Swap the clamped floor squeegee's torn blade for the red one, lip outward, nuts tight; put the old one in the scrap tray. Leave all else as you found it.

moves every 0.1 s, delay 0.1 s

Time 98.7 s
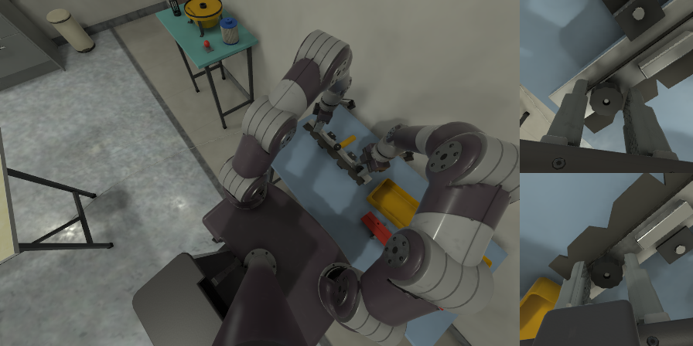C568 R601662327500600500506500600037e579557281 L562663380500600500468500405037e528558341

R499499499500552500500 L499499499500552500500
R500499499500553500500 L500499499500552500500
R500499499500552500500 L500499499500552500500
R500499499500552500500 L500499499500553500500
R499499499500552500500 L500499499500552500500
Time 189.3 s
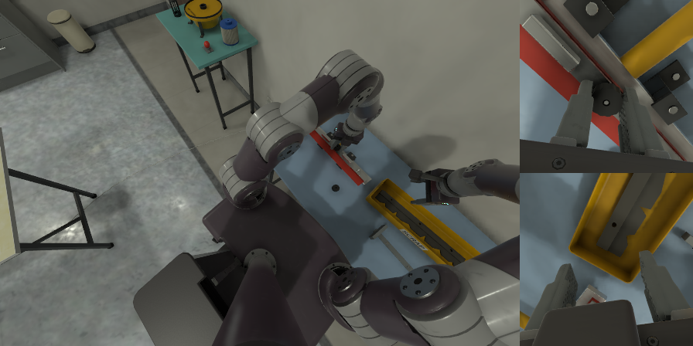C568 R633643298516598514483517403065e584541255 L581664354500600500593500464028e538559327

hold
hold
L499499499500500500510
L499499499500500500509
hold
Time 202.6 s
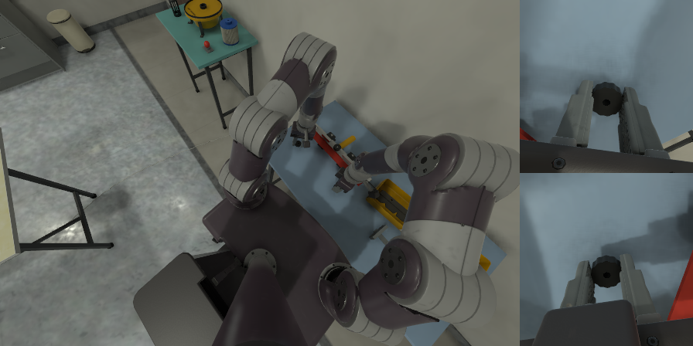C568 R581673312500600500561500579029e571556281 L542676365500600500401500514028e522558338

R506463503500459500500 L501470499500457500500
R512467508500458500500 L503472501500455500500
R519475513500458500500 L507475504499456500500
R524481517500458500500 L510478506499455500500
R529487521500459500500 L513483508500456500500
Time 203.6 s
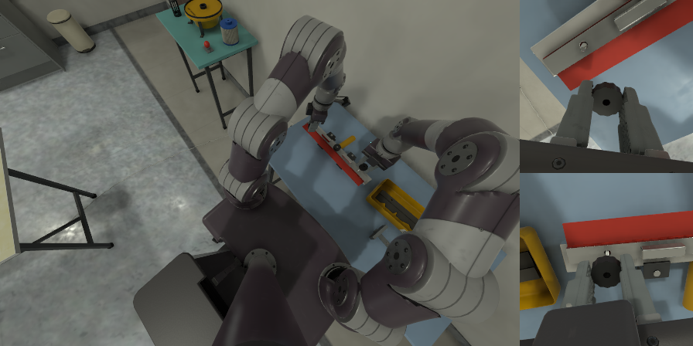C568 R601654326500600500434500575029e577552278 L554655374500600500496500400028e520550334

R501509499 L520498513500464499500
R500502499500500500500 L514503509501473499500
L507510504501485500500
L503513501
L501509500500499499500
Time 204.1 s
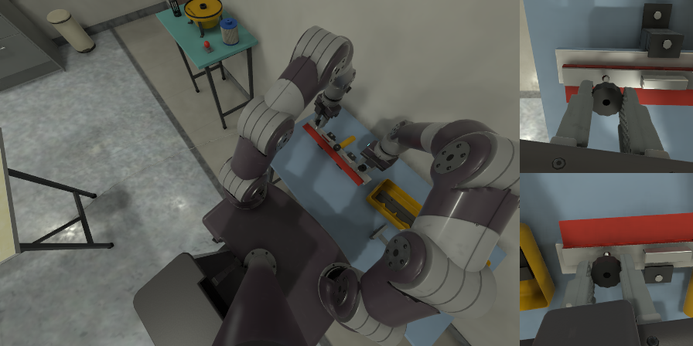C568 R601658327500600500433500574029e578554280 L562657380499600500545500410028e526556338

hold
hold
hold
R499501498 L500500498
R499503498 L500503499
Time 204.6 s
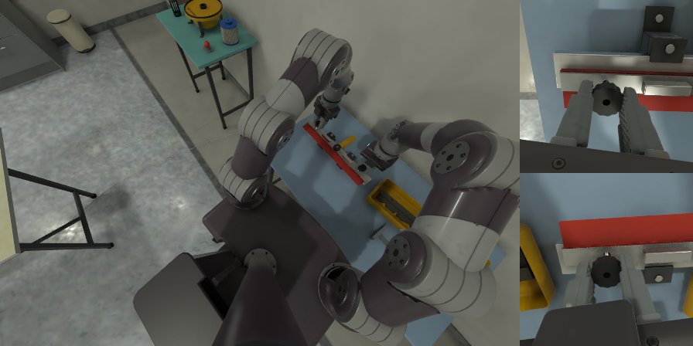C568 R601658327500600500433500574029e578554280 L562659380500600500545500411028e527557339

R500505499 L500505499
R500505499 L500504499
R499505499 L499504499
R499504499 L499505499
R499505499 L500507499
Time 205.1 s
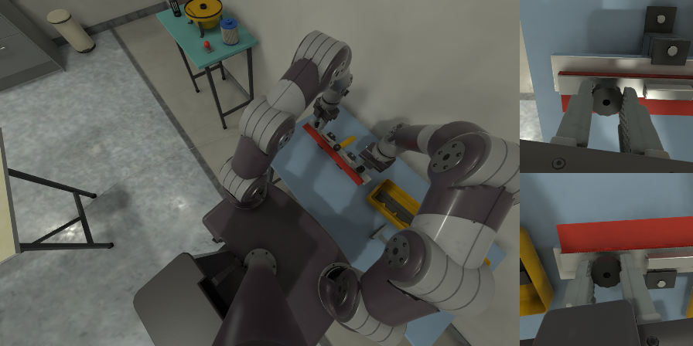C568 R601661327500600500433500574029e579556281 L562661380500600500545500411028e527558340

R499505499 L500505499
R500504499 L500503499
R499501498
hold
hold
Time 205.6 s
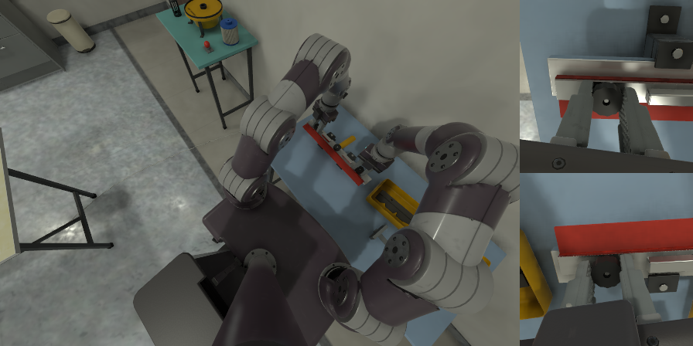C568 R601662327500600500433500574029e579557282 L562664380500600500545500411028e528560341

R499501498500523500500 L500500499501523500500
R499501498500546500500 L500500499501547500500
R499501498500554500500 L500500499500555500500
R499501498500555500500 L500500499500555500500
R499501498500557500500 L500500499501556500500
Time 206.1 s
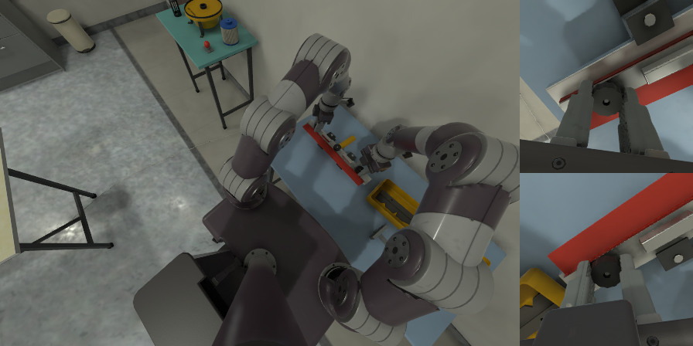C568 R601662327500600500490500600029e579557281 L562664380500600500482500402028e528560341

R499501498499557500500 L500500499501556500500
R499501498499556500500 L500500499500556500500
R499501498499555500500 L500500499500556500500
R499501498499556500500 L500500499501556500500
R499501498499556500500 L500500498501556500500
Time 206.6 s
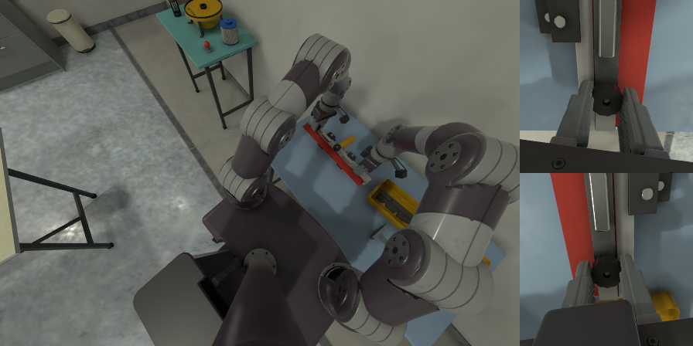C568 R601662327500600500581500558029e579557282 L562664380500600500406500467028e528560341

R499501498499556500500 L500500498500556500500
R499501498500556500500 L500500498500556500500
R499501498500557500500 L500500498500556500500
R499501498499556500500 L500500498500556500500
R499501498499556500500 L500500498500556500500
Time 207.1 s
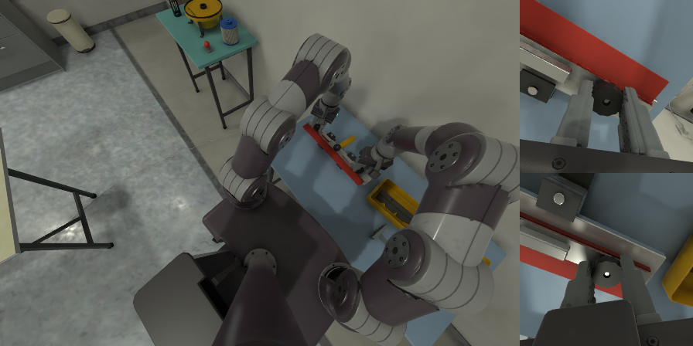C568 R601662327500600500591500458029e579557281 L562664380500600500424500565028e528560340

R499501498500556500500 L500500499500556500500
R499501498500557500500 L500500499500556500500
R499501498499557500500 L500500499500556500500
R499501498499556500500 L500500499500556500500
R499501498499556500500 L500500499501556500500
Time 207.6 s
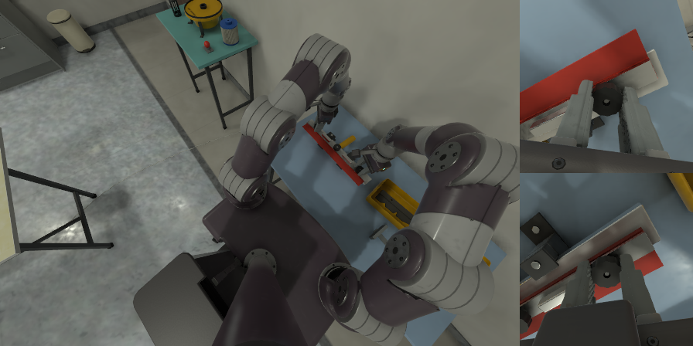C568 R602662327500600500509500400029e579557282 L562664380500600500518500598028e528560341

R499501498499556500500e502499504 L500500499501555500500e501502500
R499501498499556500500 L500500499500556500500
R499501498499556500500 L500500499500556500500
R499501498499556500500 L500500499501555500500
R499501498499556500500 L500500499501555500500
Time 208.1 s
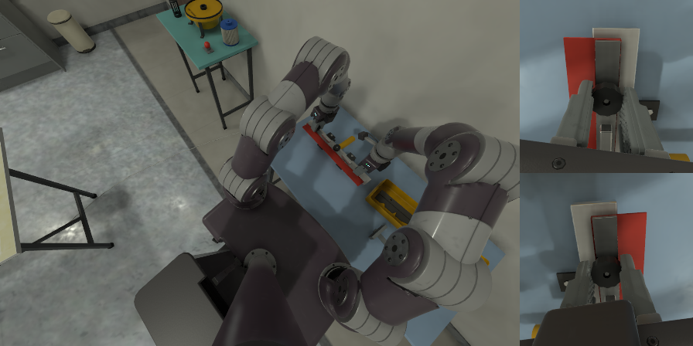C568 R602663327500600500419500442029e580557282 L563665380500600500594500534028e528561341

R499501498500553500510 L500500499500552500510
R499501498500533500509 L500500499500533500509
R500500499500511500500
hold
R499499499500497500500 L499498498501496500500
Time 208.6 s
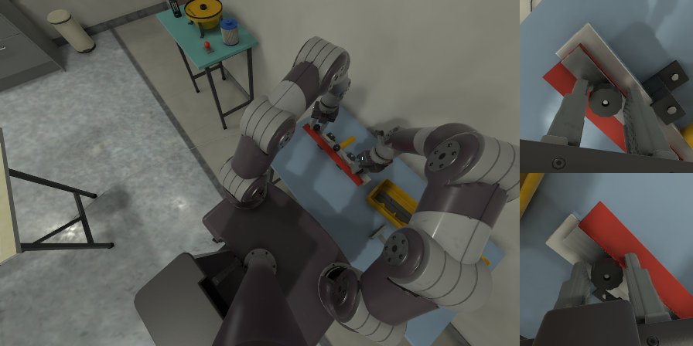C568 R601664326500600500400500499038e579558282 L562665380500600500597500474037e528561341

R499499499500478500500 L499499499500478500500
R500499499500458500500 L500499499500459499500
R500499499500450501500 L500499499500450500500
R500499499500449501500 L500499499500448500500
R500499499501447500500 L500499499500447500500
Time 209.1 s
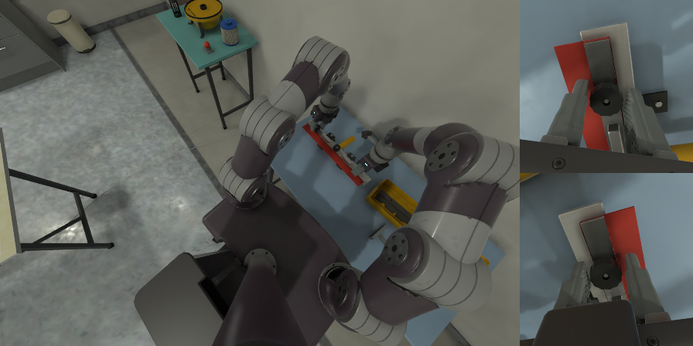C568 R601664326500600500419500441038e579558282 L562665380500600500594500534037e528561340

R499499499501448500500 L499499499500448500500
R499499499500448500500 L499499499500448500500
R500499499500448500500 L500499499500449500500
R500500499500448501500 L500499499500449500500
R500500499500448501500 L500499499500448500500
